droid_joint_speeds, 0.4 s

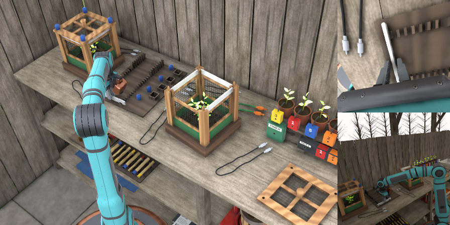R joints -45 2 106 0 72 129, 483 429 886, 0 0 -100, 99 11 0, 19. Base. Camera -481 -971 2298, 51 52 -69, 66 -75 -9

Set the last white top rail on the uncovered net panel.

[0.00, 0.00, 0.00, 0.00, 0.00, 0.00, 0.83, 0.000, 0.000, 0.000]
